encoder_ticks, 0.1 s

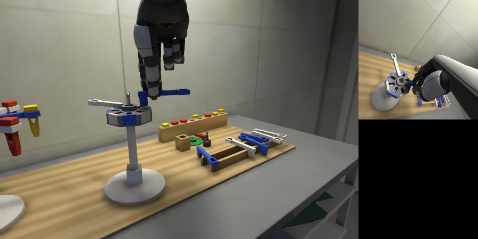R joints -42 5 110 -59 54 63, 554 301 252, 6 -1 -100, 98 -16 6, 6, tips 21 52 176, 33 79 178, 9 80 177, -14 60 80, -31 59 72. Torso joints 461. Base. Camera 64 407 329, 91 -31 -29, -33 -94 -2
1575,2103,3298,1381,2664,2761,6,21,52,176,33,79,178,9,80,177,-14,60,80,-31,59,72,461,0,0,2048

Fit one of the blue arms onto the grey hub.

1573,2107,3310,1365,2652,2795,0,23,69,170,32,70,175,8,72,174,-14,61,80,-30,59,72,461,0,0,2048
